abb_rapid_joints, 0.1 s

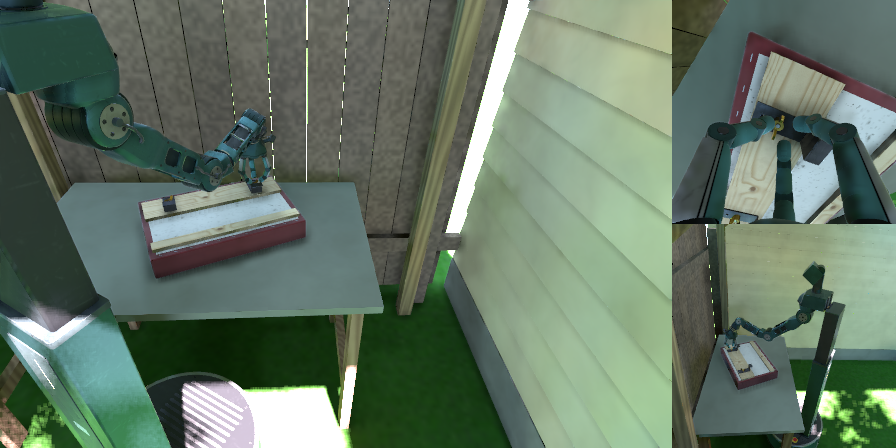R joints -6 41 66 25 -76 140, 635 103 121, 0 -1 -100, -68 -73 1, 27, tips 0 -22 152, 18 11 152, -20 11 153. Torso joints 689. Base. Camera -319 -678 819, 73 35 -59, 46 -89 5
MoveAbsJ [-5.9,40.8,66.4,25.5,-76.5,139.7], vmax, fine, tool0;
g_MoveTo 27.1;
Set_thumb [0.0,-21.6,152.4];
Set_index [18.3,10.6,152.2];
Set_middle [-19.8,11.4,152.7];
Set_torso [689.2];
Set_base [0.0,0.0,0.0];

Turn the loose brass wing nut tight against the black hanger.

MoveAbsJ [-3.9,48.1,52.7,37.1,-85.4,113.1], vmax, fine, tool0;
g_MoveTo 26.7;
Set_thumb [0.0,-21.2,152.2];
Set_index [18.1,10.7,152.2];
Set_middle [-19.9,11.3,153.1];
